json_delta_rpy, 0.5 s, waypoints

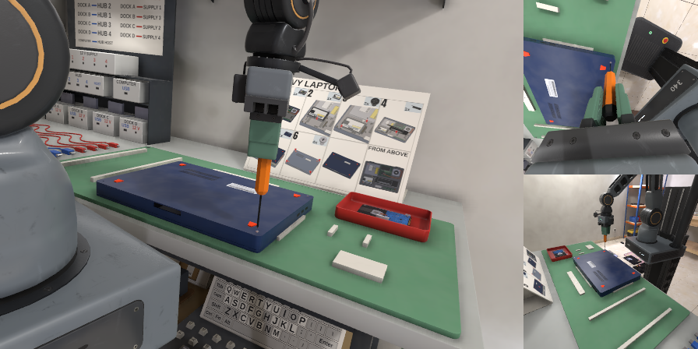R 374 -35 164, 0 0 -100, -84 -54 0, 18. Base. Camera -9 -317 257, 78 57 -27, 61 -78 12

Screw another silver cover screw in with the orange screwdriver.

{"arm": {"position": {"x": -1.7, "y": -2.4, "z": -5.4}, "rotation": {"roll": -0.5, "pitch": 0.1, "yaw": 30.7}, "grip": 0.09}}
